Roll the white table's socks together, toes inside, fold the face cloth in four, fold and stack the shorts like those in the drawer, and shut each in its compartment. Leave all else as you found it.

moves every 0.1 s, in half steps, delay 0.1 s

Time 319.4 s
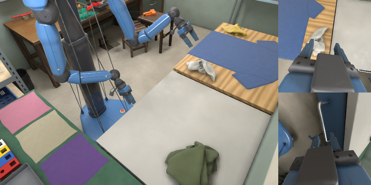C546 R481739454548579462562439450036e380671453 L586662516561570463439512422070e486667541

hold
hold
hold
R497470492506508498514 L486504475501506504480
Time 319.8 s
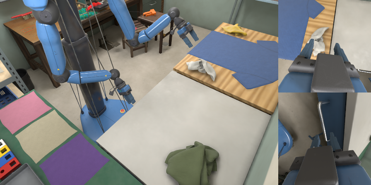C546 R481739454547579462562439450036e380671452 L586663516561571463439512422070e485667541

R494440482510514497500 L474510452502512506500
R492430479513516498500 L469512445503514508500
R494430479513518498500 L468512447502514509500
R494432479512518499500 L471510447502514509500
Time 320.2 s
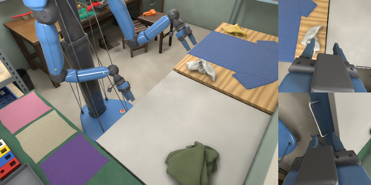C546 R480727450545582464555443439050e376671452 L581665506554574460432510428056e485668539

R494432479512518499500 L472512449502514509500
R496430481513518498500 L471512447503514510500
R496434478512518496500 L471512447502514509500
R502450466511520494500 L472512449503512508500
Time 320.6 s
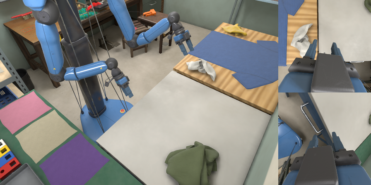C546 R479711446542584466545449427050e375671454 L574667494544578456424506436050e485667536

R509466456512524493500 L474512452505510506500
R511470452512526493500 L477512452504510505500
R513470450512524493500 L477514452504510505500
R513472450514524492500 L477514452504510505500
